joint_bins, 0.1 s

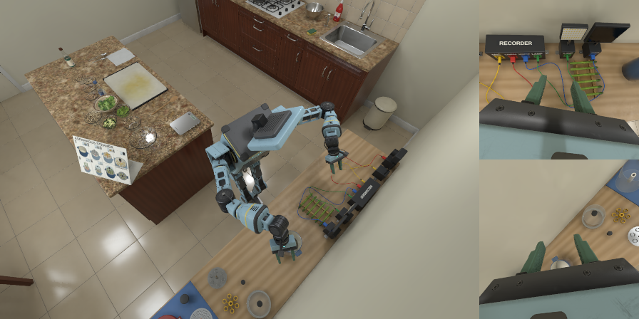R joints 131 30 -89 54 -102 83 52, 705 -319 453, 56 -12 -82, -43 -89 -16, 57. L joints 110 78 -81 126 -109 69 43, 487 347 284, 62 -8 -78, -14 -99 -1, 48. Torso joints 470. Base. Camera 732 -582 1643, -43 29 -85, 58 81 -2

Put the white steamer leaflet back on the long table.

128 127 128 127 128 128 128 131 128 128 128 127 128 128 127 112 128 128 123 119
